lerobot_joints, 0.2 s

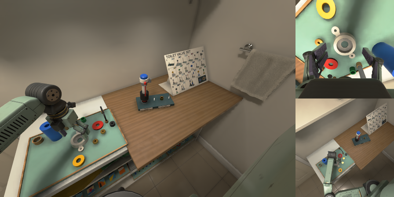R joints -69 96 80 113 81 97 -12, 664 92 865, 0 -1 -100, 54 84 0, 96. Torso joints 602. Base. Camera 228 -44 1341, 65 -40 -64, -52 -85 0
{"j1.pos": -69.0, "j2.pos": 95.7, "j3.pos": 80.0, "j4.pos": 112.9, "j5.pos": 80.6, "j6.pos": 96.5, "j7.pos": -12.3, "grip.pos": 80, "t1.pos": 601.9, "forward.pos": 0.0, "left.pos": 0.0, "turn_left.pos": 0.0}

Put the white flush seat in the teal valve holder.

{"j1.pos": -68.8, "j2.pos": 95.5, "j3.pos": 80.7, "j4.pos": 113.3, "j5.pos": 81.4, "j6.pos": 96.1, "j7.pos": -12.7, "grip.pos": 80, "t1.pos": 601.8, "forward.pos": 0.0, "left.pos": 0.0, "turn_left.pos": 0.0}
